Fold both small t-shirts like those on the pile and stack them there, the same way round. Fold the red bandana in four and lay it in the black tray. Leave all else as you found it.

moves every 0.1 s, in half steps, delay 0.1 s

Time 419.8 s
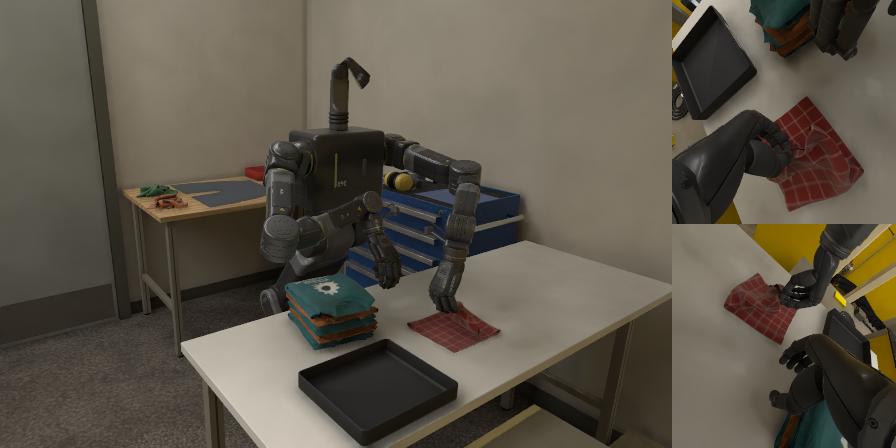C517 R536638588492599512558514420044t515518624i521576625m504576625r487576622l472578609e464597555 L576646560539588529571452551000t517457622i521443625m504444624r487448622l472446609e597572628

L483522491501500497500
L486520492
L487520494
L494512497
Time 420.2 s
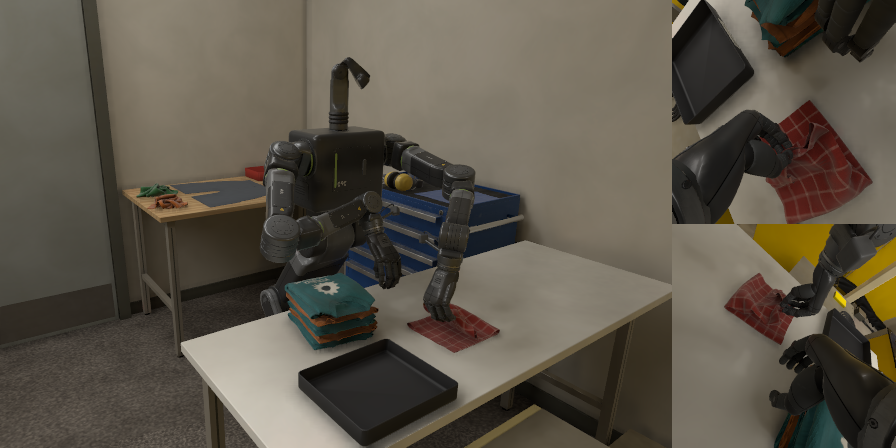C517 R536638588492599512558514420044t515518624i521576625m504576625r487576622l472578609e464597555 L573651558540587529570450551000t517457622i521443625m504444624r487448622l472446609e593575625

hold
L501498502499500498500
hold
L499496503
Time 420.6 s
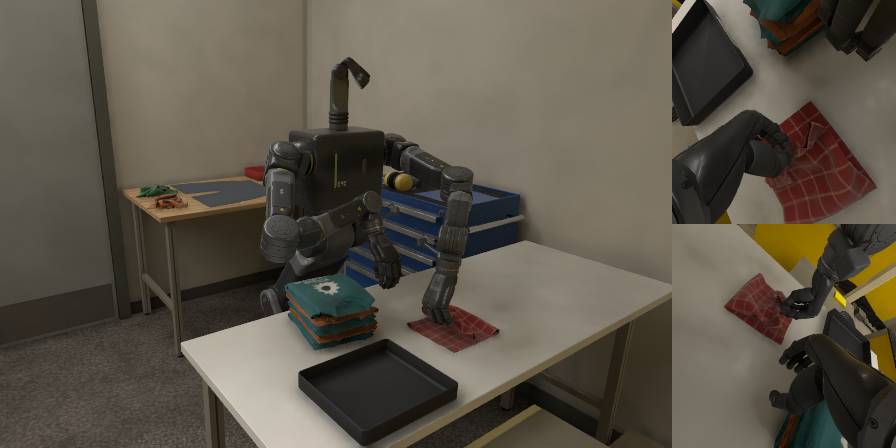C517 R536638588492599512558514420044t515518624i521576625m504576625r487576622l472578609e464597555 L573652558541587529570450551000t517457622i521443625m504444624r487448622l472446609e592575625

hold
hold
hold
L497500499502500499500
L494504497502502499500
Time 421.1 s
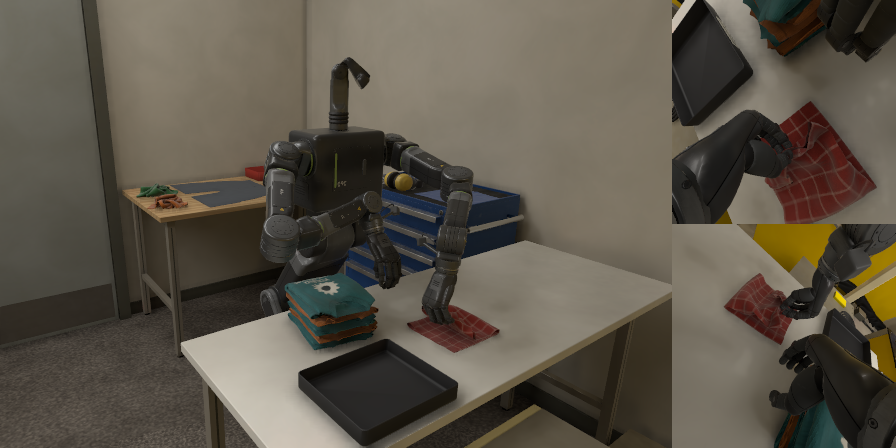C517 R536638588492599512558514420044t515518624i521576625m504576625r487576622l472578609e464597555 L573651558541586529570450551000t517457622i521443625m504444624r487448622l472446609e591575625

L487506494502502499500
L484508493501502497500e474518492
L484508493e472524488
L484510493501502497500
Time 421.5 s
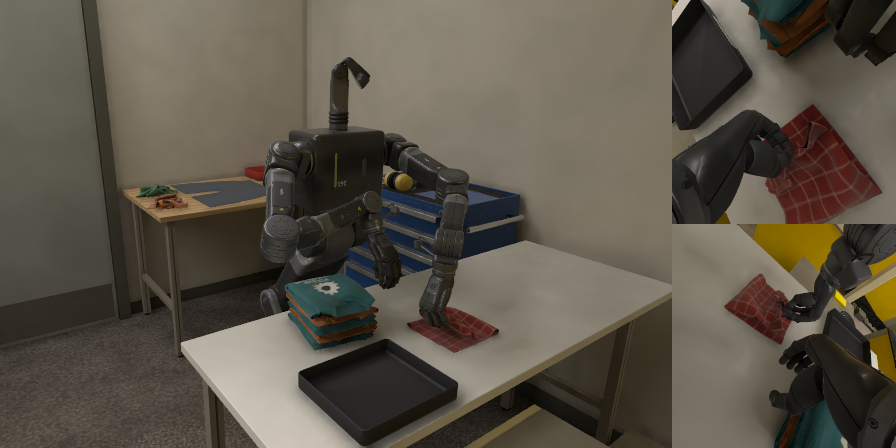C517 R536638588492599512558514420044t515518624i521576625m504576625r487576622l472578609e464597555 L571653556542586530570448550000t517457622i521443625m504444624r487448622l472446609e588577623

L486512492501502497500
L484510493502502499500
L486510492502502499500
L487510494
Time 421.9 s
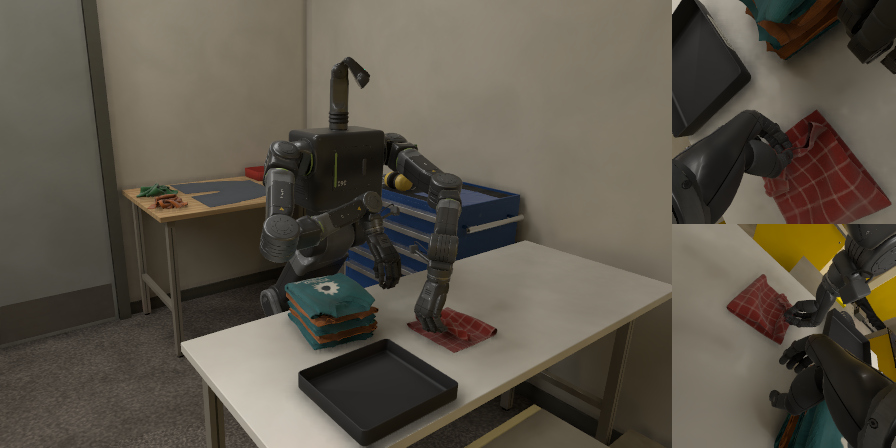C517 R536638588492599512558514420044t515518624i521576625m504576625r487576622l472578609e464597555 L567656554543585530570447548000t517457622i521443625m504444624r487448622l472446609e581580621

L490508494499502498500
L491506496
L495502499498502501500
hold
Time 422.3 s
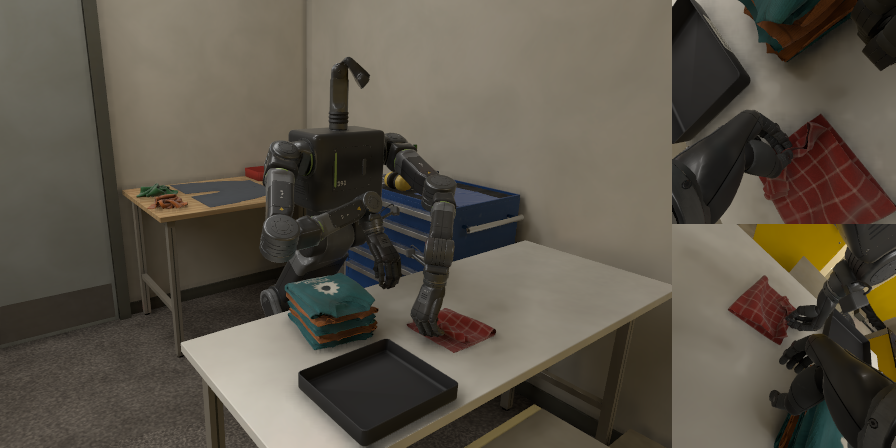C517 R536638588492599512558514420044t515518624i521576625m504576625r487576622l472578609e464597555 L565658552544585530570447548000t517457622i521443625m504444624r487448622l472446609e577582620

hold
L499498503500500500500
hold
hold
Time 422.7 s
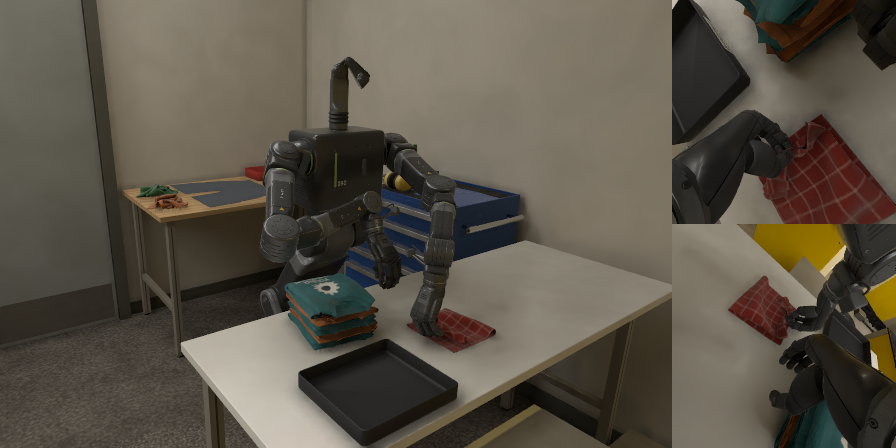C517 R536638588492599512558514420044t515518624i521576625m504576625r487576622l472578609e464597555 L565658552544585530570447547000t517457622i521443625m504444624r487448622l472446609e577582620

L502498503496500505500t500488496
L502498503493498511500t500489496i499509497
L504498502490498515500t500493498i499507498m500502500r500499500l500498500
L502498503488498516500t499503500i500502499m500499500r500495500l500495500
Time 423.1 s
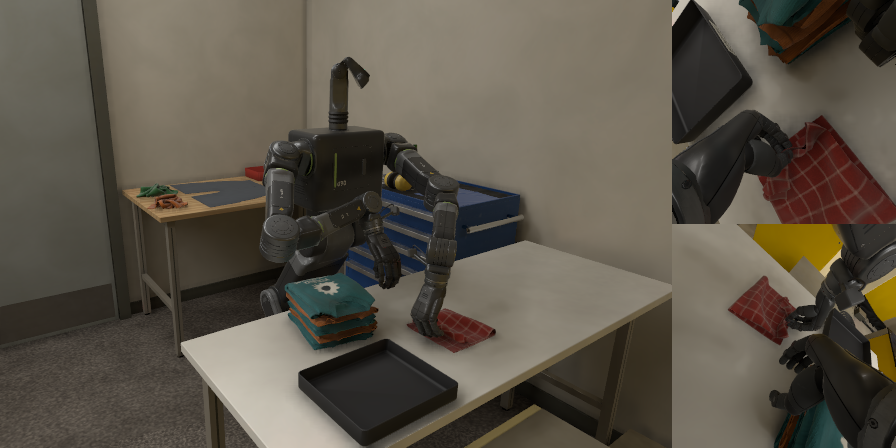C517 R536638588492599512558514420044t515518624i521576625m504576625r487576622l472578609e464597555 L565658552539588527573453550000t517456622i521442625m504444625r487448622l472446609e582582622

L499500503488498516500t499509502i500498500m500497501r500492500l500493500
L499500503488498516500t498509502l500494500
L498500501488498516500t499509502i500495501m500495501r500495500l501494500
L500498500488498516500t500505500i500497500m500497500l501497500
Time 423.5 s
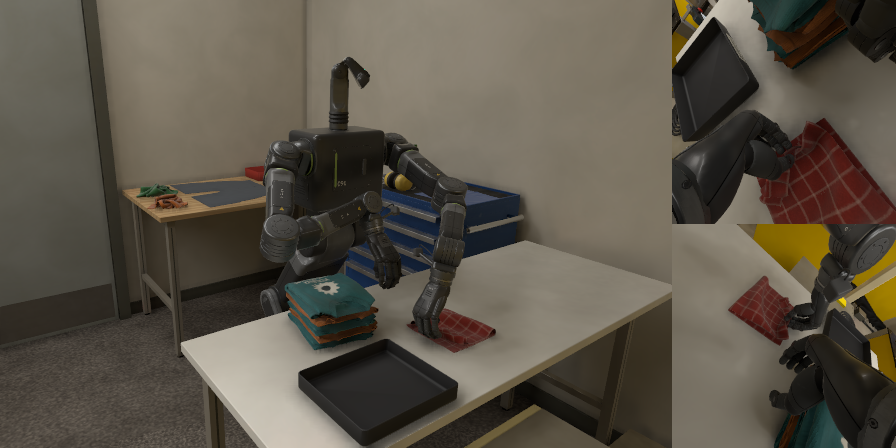C517 R536638588492599512558514420044t515518624i521576625m504576625r487576622l472578609e464596555 L565658552529594520577465554011t515466624i521440625m504440626r487440622l472438609e588584626

L498500501490500515500t500504500i500496500m500496500r500496500l500496500
L498498501490500515500t500501500i500499500m500499500r500498500l500499500
L498498501490498515500t500504500i500497500m500496500r500496500l500496500
L498498501490498515500t500503500m500497500
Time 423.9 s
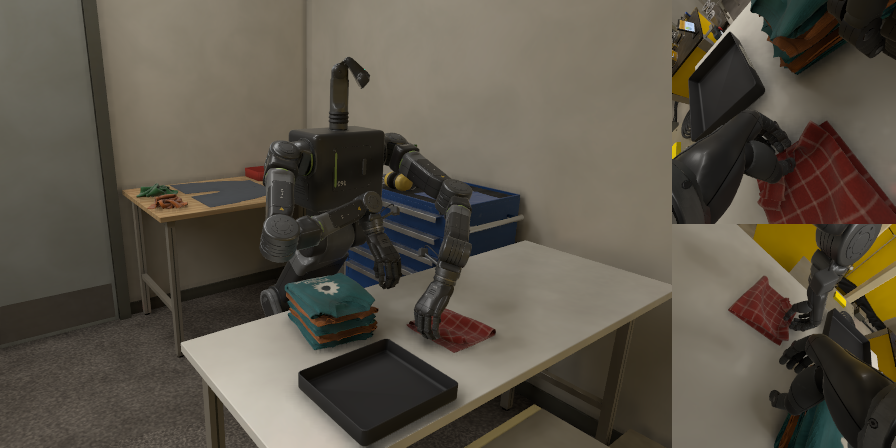C517 R536638588492599512558514420044t515518624i521576625m504576625r487576622l472578609e464596555 L564659551518597513579477557018t515469624i521437625m504437625r487436622l473434609e592587629

L499500503491498512500l500498500
L498500501493500508500
L498500497495500507500
L493502495495500507500
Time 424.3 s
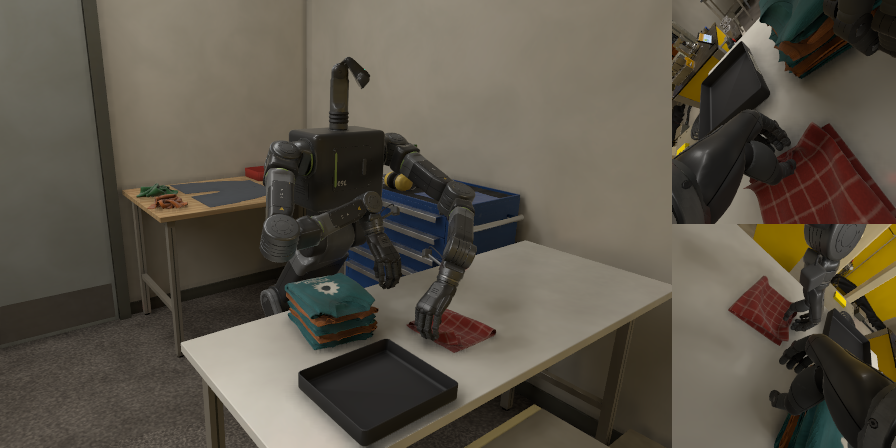C517 R536638588492599512558514420044t515518624i521576625m504576625r487576622l472578609e464596555 L564659551512599508580486558022t515472624i521435625m504434626r487434622l473432609e594590632

L489500493493500508500
L488500491493500508500
L485496486495500507500
L481494483496500505500t500501500i500499500l500499500
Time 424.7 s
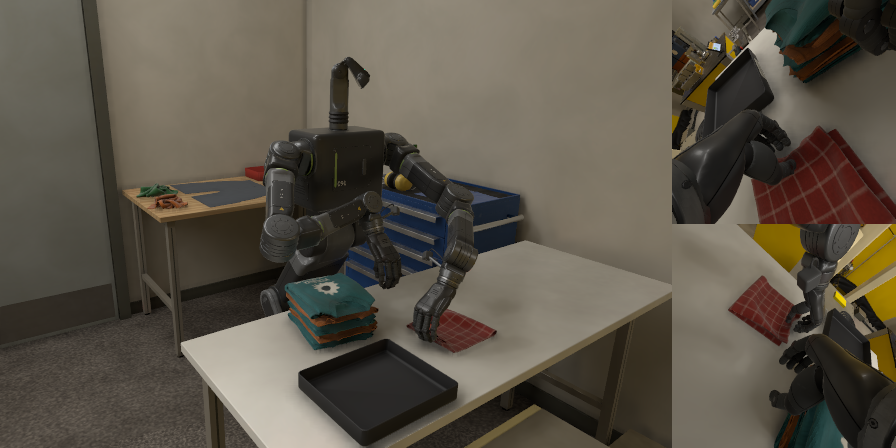C517 R536638588492599512558514420044t515518624i521576625m504576625r487576622l472578609e464596555 L561659548506600505581493558022t515472624i521435625m504434626r487434622l473432609e592591632

L484482488498500504500
L490470494i500499500m500499500r500499500
L497460499
L501460502
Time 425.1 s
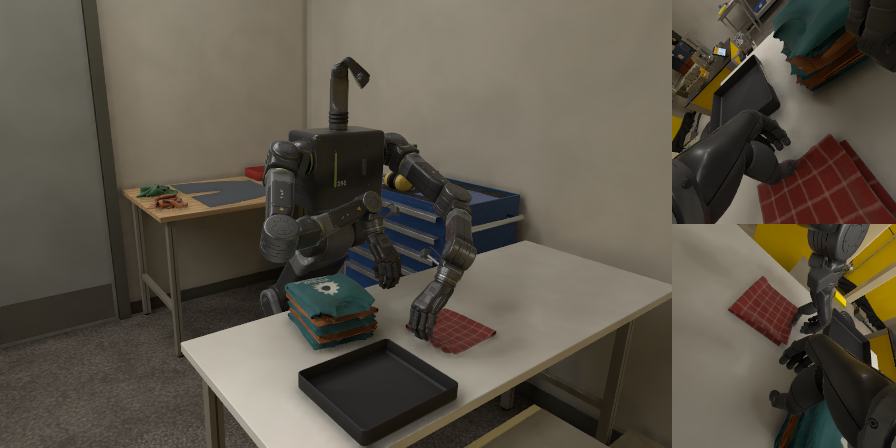C517 R536638588492599512558514420044t515518624i521576625m504576625r487576622l472578609e464596555 L558655546504600504581494559024t515472624i521434625m504434626r487433622l472431609e592590631

L506462506
L508468509
L511472512
L514474513
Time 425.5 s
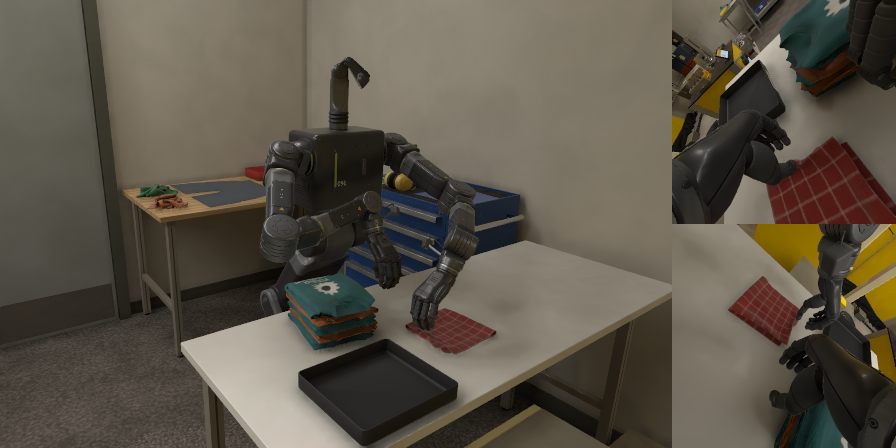C517 R536638588492599512558514420044t515518624i521576625m504576625r487576622l472578609e464596555 L560649547504600504581494559024t515472624i521434625m504433626r487433622l472431609e595587632

L514476513
L514480513
hold
hold
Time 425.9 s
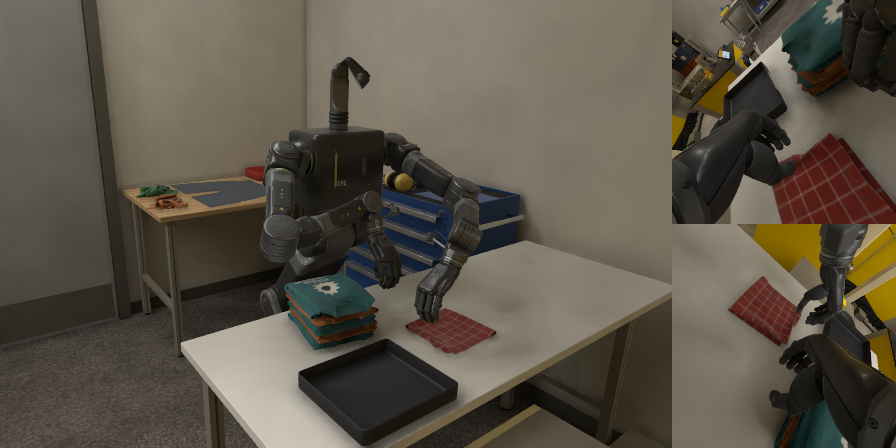C517 R536638588492599512558514420044t515518624i521576625m504576625r487576622l472578609e464596555 L562645549504600504581494559024t515472624i521434625m504433626r487433622l472431609e599586634

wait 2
L501498502
L507492505498498501500t500501500i500499500
L522482510498496501500
L534474515498494501500m500499500l500499500
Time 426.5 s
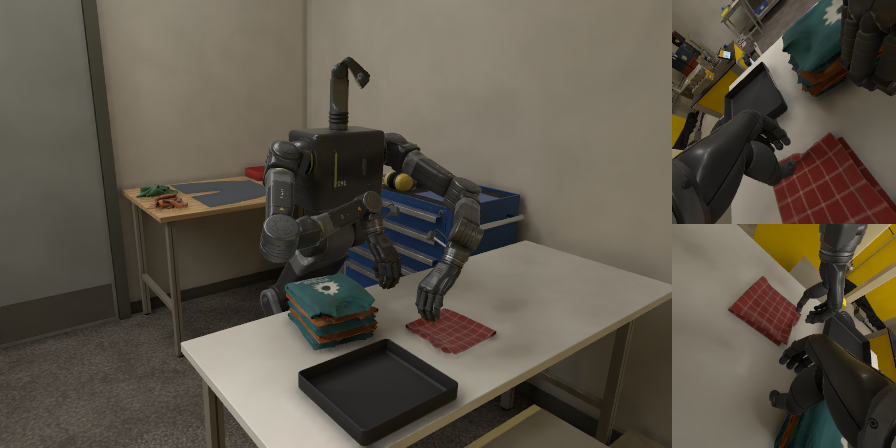C517 R536638588492599512558514420044t515518624i521576625m504576625r487576622l472578609e464597555 L564644550504600503580495560025t515473624i521433625m504433626r487433622l472431609e600586635

L540470518498492501500
L544470521498492501500t500501500i500499500r500499500l500499500e538482529
L548468523498492501500l500499500
R503498501r500501500l500501500 L550466527499490503500t500501500i500499500m500499500r500498500l500499500
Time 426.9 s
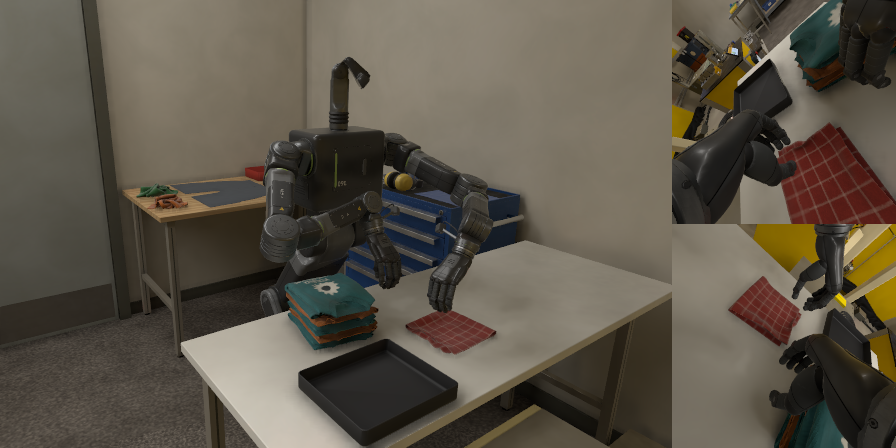C517 R536638588492599512558514420044t515518624i521576625m504576625r487576622l472578609e464597555 L573638553503600502577496564026t515474624i521432625m504433626r487432622l472430609e608583641

R510498497497500499500 L551466528498490504500l500499500
R518498492496500498500t500499500i500501500 L555468531498490504500t500502500i500499500m500499500l500498500
R522498490 L556472533498490504500m500499500
R524498489496500498500 L557476534498486501500i500498500m500498500r500499500
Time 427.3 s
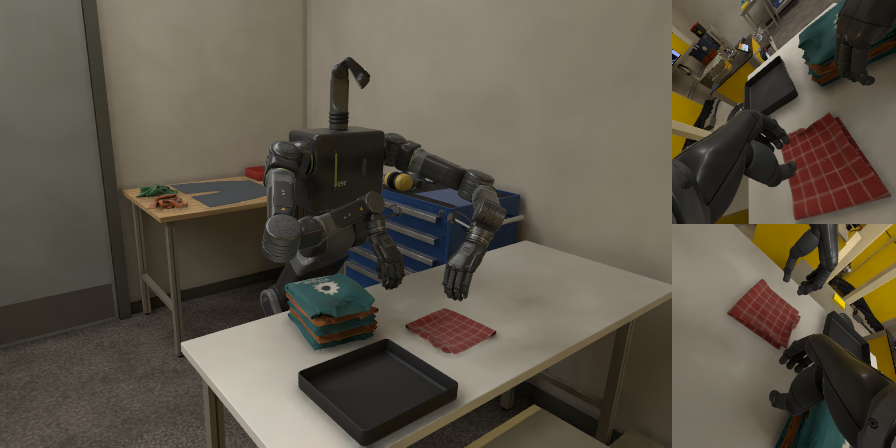C517 R539638587493599510558512419044t515517624i521577625m504576625r487577622l472579609e465597555 L583632559500600501572499569029t514475624i521431625m504431626r487431622l472428609e615581649

R526500490495500496500 L555482535498482501500l500499500e533488550
R529502490494500497500 L554484538498478501500t501502500i500498500m500498500r501498500l500498500e534486555
R530504488494500497500 L555484540497476502500
R532506488493500495500 L555486544497474502500t500502500i500499500m500499500r500498500l500498500
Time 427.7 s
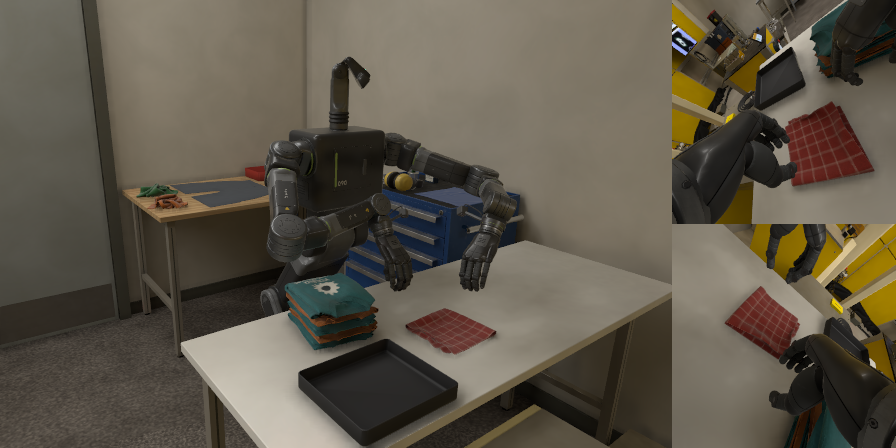C517 R545639584495600506558508419045t514517624i521577625m504576625r487577622l472579609e469596555 L595629566500600499562501579033t515477624i521429625m504429626r488429622l472427609e622579660

R534506487494500494500 L555486547497472502500t500501500i500499500
R534508487494500494500m500501500r500501500l501501500 L551488549498474501500t500502500i500498500m500498500r500498500l500499500
R534510487493500495500 L550488552498474501500l500499500
R533514490493500495500e523500503 L549488553498474501500t500502500l500498500
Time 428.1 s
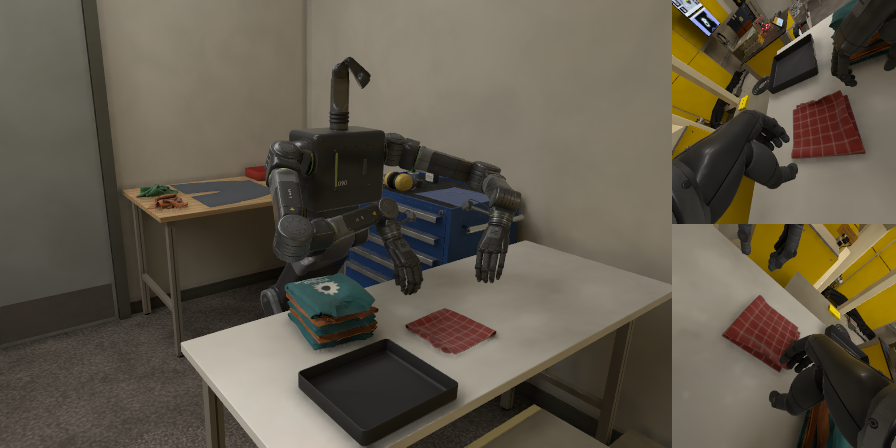C517 R553641581498600502559503419045t514517624i521577625m504577625r487578622l473580609e473597556 L606627575499600497546503589036t515479624i521427625m504427626r488427622l472425609e627578674

R532514488493500495500 L547490554498472501500i500499500
R532514488494500494500 L544490556498474501500t500502500i500499500m500499500r500499499e514482573
R530514488494500494500 L542492557497474499500t500501500i500499500l500499500
R526518490494500494500 L540492558497476499500t500502500i500498500m500498500r500498500l500498500
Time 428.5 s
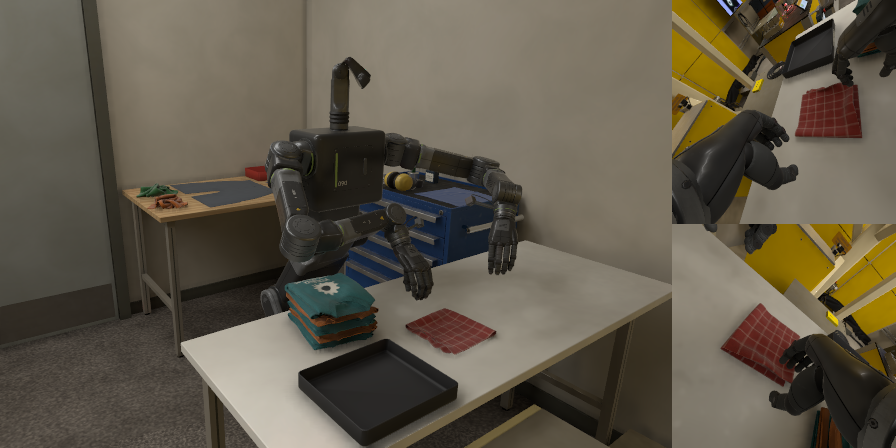C517 R560644579501600498559498419045t514517624i521577625m504577625r487578622l473580609e477598557 L615625586499600495529505596039t515480624i521426625m504426626r488426621l472424609e630575689

R525518491493500495500 L537494557498476501500t500501500l500499500
R522520490 L534492555498478501500t500502500r500498500l500499500
R520522491496500498500 L531494554498478501500
R517524490498500497500 L529494550498480501500i500499500m500499499l500499500
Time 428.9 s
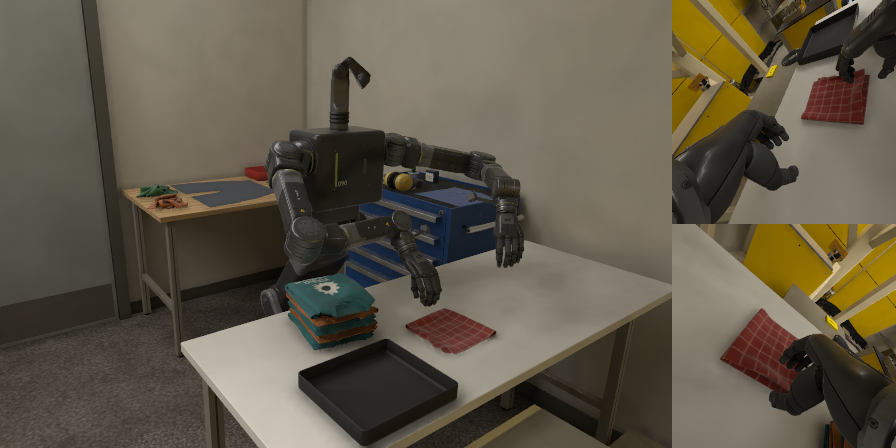C517 R565649577503600495558494419045t514517624i521577625m504577625r487578622l473580609e480600559 L623624597500600493513507599042t515482624i521425625m504425626r488424621l472422609e630573702

R517526493496500498500 L526496550498482501500
R515526494496500498500 L523496544498484501500t500501500i500499500m500498500r500499500l500498500
R511524496 L518498540498484501500
R509522495498500497500 L512498530500488500500
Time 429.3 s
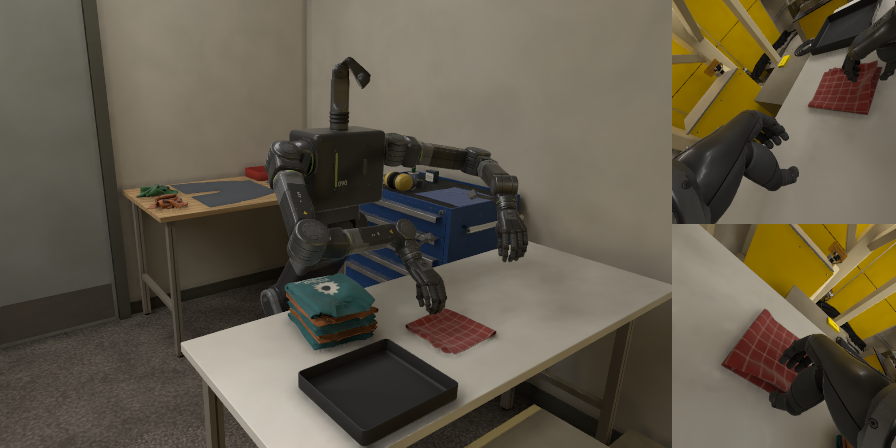C517 R568654575504600492558491419045t514517624i521577625m504577625r487578622l473580609e481601561 L627624605500600492503508600044t515483624i521424625m504423625r488423621l472421609e629571710

R508520493 L504498516
R505516497
R501506497499500498500
R500500500
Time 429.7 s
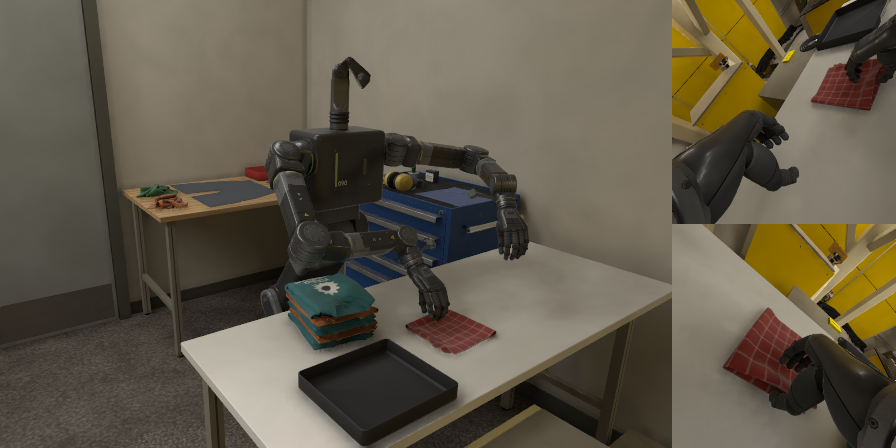C517 R570658574506599492558490419045t514517624i521577625m504577625r487578622l473580609e482603562 L629624608500600492498508600045t515483624i521424625m504423625r488423621l472420609e628570714

Re503494498
hold
hold
R497506502
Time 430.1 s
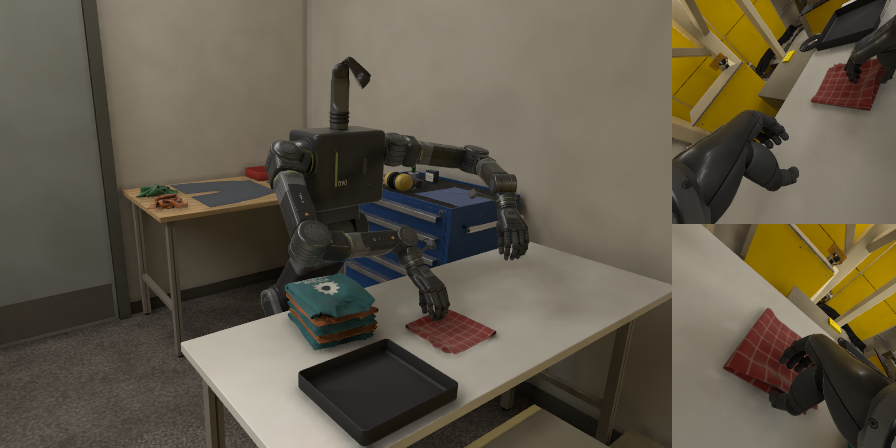C517 R570658574506599491558490419045t514517624i521577625m504577625r487578622l473580609e482603562 L629624608500600492499508600045t515483624i521424625m504423625r488423621l472420609e628570714

R495512503
R493516504
R497512502
R497508502
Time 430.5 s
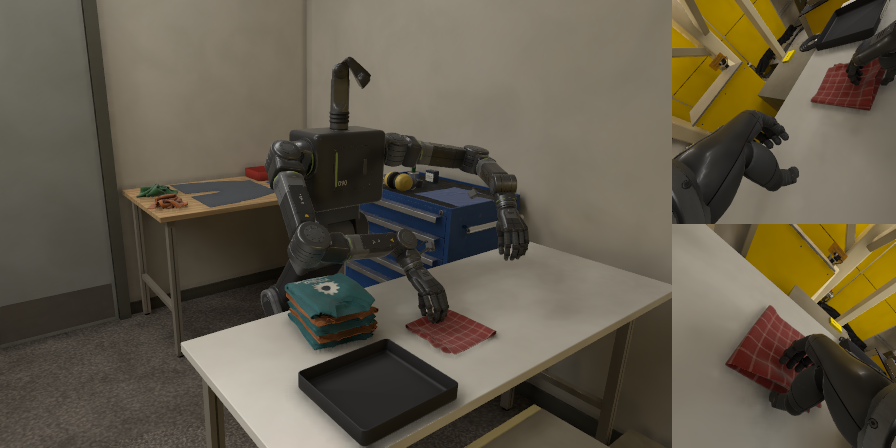C517 R570660575506599492558490419045t514517624i521577625m504577625r487578622l473580609e481604563 L629624608500600492499508600045t515483624i521424625m504423625r488423621l472420609e628570714

R498504501t501502500i500498500m500498500r500498500l500498500
R499502498t501505500
R500502496497500499500t502512499i500494499m500497499r500496500l500496500
R501502495496500498500t502519497i500491499m500495499
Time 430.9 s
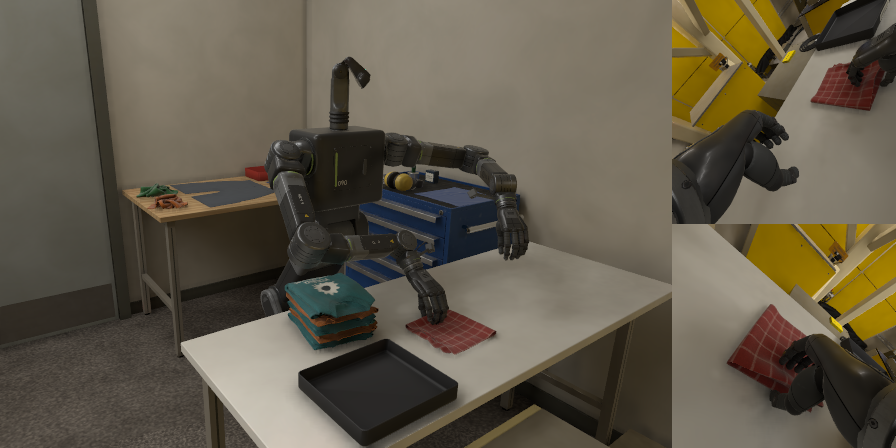C517 R570661575506599491558489420038t515522624i521574625m504575625r487576622l473577609e482604563 L629624608500600492499508600045t515483624i521424625m504423625r488423621l472420609e628570714

R500502496496500498500t501517497i499491499m500494499r500495500l500496500
R500500496t501514496i499492499m500494499r500493500l500494500
R500498496496500498500t500507498i500494499m500494499r500493500l500492500
R502498496t501508497i500493498m500494499r500494500l500493500
